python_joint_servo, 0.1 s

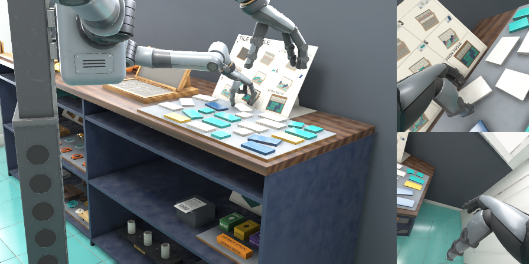R joints 83 133 -79 121 -73 54 -172, 431 -387 333, 0 -1 -100, 100 0 0, 96, tips 17 -13 122, 29 106 123, 6 107 125, -18 107 121. L joints 22 48 -30 95 31 -60 37, 640 310 39, 0 0 -100, -100 -4 0, 56, tips 17 -11 124, 27 -83 125, 6 -83 125, -13 -40 67. Torso joints 678. Base. Camera -33 -1364 528, 27 91 -33, 96 -28 3
right.servo_j([1.455, 2.323, -1.376, 2.117, -1.274, 0.949, -3.005])
right.gripper.move(0.096)
right.move_thumb(0.017, -0.013, 0.122)
right.move_index(0.029, 0.106, 0.123)
right.move_middle(0.006, 0.107, 0.125)
right.move_ring(-0.018, 0.107, 0.121)
left.servo_j([0.385, 0.836, -0.516, 1.650, 0.540, -1.045, 0.654])
left.gripper.move(0.056)
left.move_thumb(0.017, -0.011, 0.124)
left.move_index(0.027, -0.083, 0.125)
left.move_middle(0.006, -0.083, 0.125)
left.move_ring(-0.013, -0.040, 0.067)
torso.move(0.678)
base.move(0.000, 0.000, 0.000)

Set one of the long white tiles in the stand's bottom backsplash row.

left.servo_j([0.377, 0.821, -0.529, 1.624, 0.516, -1.016, 0.656])
left.move_index(0.027, -0.083, 0.124)
left.move_ring(-0.014, -0.040, 0.067)
